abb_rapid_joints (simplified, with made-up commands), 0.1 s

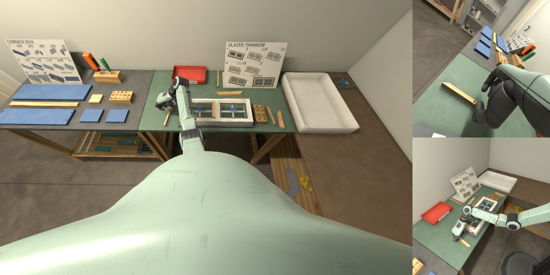R joints -12 40 59 36 -84 -67, 699 268 45, 1 3 -100, 16 99 3, 15, tips 22 32 129, 23 80 130, 8 53 89, -13 48 79. Torso joints 667. Base. Head 0 62. Camera 95 0 788, 47 0 -88, 0 -100 0
MoveAbsJ [-12.4,39.7,59.3,35.9,-83.9,-67.4], v10, fine, tool0;
g_MoveTo 15.2;
Set_thumb [22.1,32.3,128.8];
Set_index [23.2,80.4,130.4];
Set_middle [8.2,52.7,89.2];
Set_ring [-13.3,48.3,79.4];
Set_torso [667.3];
Set_base [0.0,0.0,0.0];
Set_head [0.0,61.9];

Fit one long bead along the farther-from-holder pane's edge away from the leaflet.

MoveAbsJ [-12.4,39.5,57.1,36.0,-81.5,-68.4], v100, fine, tool0;
g_MoveTo 15.6;
Set_thumb [22.2,32.7,128.8];
Set_index [23.2,80.5,130.4];
Set_middle [8.2,52.8,88.5];
Set_ring [-13.3,48.3,79.5];
Set_base [-0.1,0.0,0.0];
